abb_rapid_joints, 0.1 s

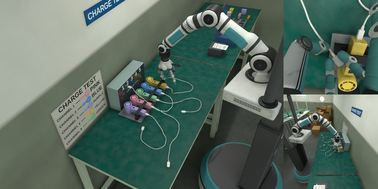R joints -7 53 85 -4 45 -44, 656 60 87, -4 -5 -100, 59 81 -6, 24, tips 0 -18 144, 93 -31 143, 14 15 146, -14 16 146, -93 -30 143. Torso joints 759. Base. Camera -248 1257 1218, 53 -54 -65, -75 -65 -7
MoveAbsJ [-6.7,52.6,84.6,-3.6,45.2,-44.5], vmax, fine, tool0;
g_MoveTo 24.0;
Set_thumb [0.0,-17.5,143.9];
Set_index [93.5,-30.7,143.2];
Set_middle [14.1,15.1,145.6];
Set_ring [-14.4,16.4,145.6];
Set_little [-92.7,-30.3,142.9];
Set_torso [758.6];
Set_base [0.0,0.0,0.0];

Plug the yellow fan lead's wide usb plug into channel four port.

MoveAbsJ [-6.9,53.0,84.4,-3.7,45.0,-44.3], vmax, fine, tool0;
g_MoveTo 9.4;
Set_thumb [0.0,-17.7,144.1];
Set_index [93.4,-30.7,143.3];
Set_middle [10.5,14.4,144.6];
Set_ring [-10.7,15.3,144.4];
Set_little [-92.8,-30.3,142.8];
